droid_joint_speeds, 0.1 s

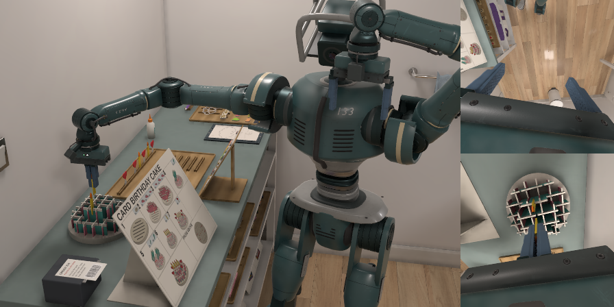R joints 73 84 -76 69 -90 87 -36, 379 -637 169, -1 0 -100, 34 -94 -1, 3. L joints 159 35 -113 96 -34 106 -123, 314 161 540, 0 0 -100, 0 100 0, 110. Torso joints 480. Base. Camera 1517 575 1001, -77 -48 -42, -53 85 -1

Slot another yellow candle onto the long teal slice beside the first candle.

[-0.09, -0.02, -0.04, -0.02, 0.03, -0.12, 0.00, 1.00, -0.01, -0.01, 0.00, -0.01, 0.00, 0.00, 0.00, 0.00, 0.000, 0.000, 0.000, 0.00]
